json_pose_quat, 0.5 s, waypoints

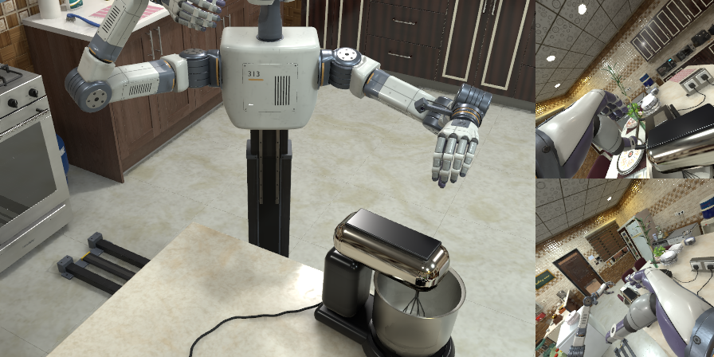R 373 -122 633, 7 96 -28, 99 -3 15, 96, tips 15 -12 123, 21 106 124, 4 106 125, -13 107 122, -28 104 102. L 738 338 408, 63 -25 -73, -64 36 -68, 48, tips 14 -15 124, 21 -78 126, 4 -78 126, -13 -78 122, -27 -81 109. Base. Camera 1720 -14 1082, -82 0 -57, 0 100 0
{"right": {"position": [0.373, -0.122, 0.633], "rotation": [0.375, -0.542, -0.588, -0.470], "gripper": 0.096, "thumb": [0.015, -0.012, 0.123], "index": [0.021, 0.106, 0.124], "middle": [0.004, 0.106, 0.125], "ring": [-0.013, 0.107, 0.122], "little": [-0.028, 0.104, 0.102]}, "left": {"position": [0.738, 0.338, 0.408], "rotation": [0.220, -0.487, 0.794, -0.292], "gripper": 0.048, "thumb": [0.014, -0.015, 0.124], "index": [0.021, -0.078, 0.126], "middle": [0.004, -0.078, 0.126], "ring": [-0.013, -0.078, 0.122], "little": [-0.027, -0.081, 0.109]}, "base": [0.000, 0.000, 0.000]}

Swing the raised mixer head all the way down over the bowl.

{"right": {"position": [0.374, -0.122, 0.633]}, "left": {"position": [0.726, 0.342, 0.420], "rotation": [0.218, -0.486, 0.795, -0.292], "gripper": 0.047, "thumb": [0.015, -0.016, 0.124], "index": [0.021, -0.077, 0.126], "ring": [-0.013, -0.078, 0.121]}}
